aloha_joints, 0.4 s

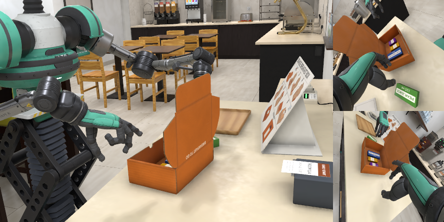R joints 10 51 -4 111 82 -70 -36, 448 -243 153, 9 15 -98, 57 80 17, 73, tips 15 17 124, 25 132 108, 6 77 126, -10 40 66, -22 39 59. L joints 45 38 -37 84 83 -80 -61, 514 170 120, 7 -1 -100, -9 100 -2, 44, tips 15 -18 125, 24 -77 126, 6 -77 125, -10 -40 66, -21 -39 60. Torso joints 355. Base. Camera 943 -921 495, -43 86 -28, 90 43 -5
[0.784, 0.672, -0.639, 1.468, 1.457, -1.396, -1.070, 0.46, 0.015, -0.018, 0.125, 0.024, -0.077, 0.126, 0.006, -0.077, 0.125, -0.010, -0.040, 0.066, -0.021, -0.039, 0.060, 0.182, 0.884, -0.063, 1.937, 1.428, -1.221, -0.621, 0.76, 0.015, 0.017, 0.124, 0.025, 0.132, 0.108, 0.006, 0.077, 0.126, -0.010, 0.040, 0.066, -0.022, 0.039, 0.059, 0.355, 0.000, 0.000, 0.000]

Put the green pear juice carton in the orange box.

[0.839, 0.648, -0.644, 1.285, 1.553, -1.539, -1.543, 0.66, 0.015, -0.008, 0.125, 0.024, -0.086, 0.126, 0.006, -0.086, 0.125, -0.010, -0.040, 0.066, -0.021, -0.039, 0.060, 0.182, 0.884, -0.063, 1.937, 1.428, -1.221, -0.621, 0.76, 0.015, 0.017, 0.124, 0.025, 0.132, 0.108, 0.006, 0.078, 0.126, -0.010, 0.041, 0.066, -0.021, 0.039, 0.058, 0.355, 0.000, 0.000, 0.000]
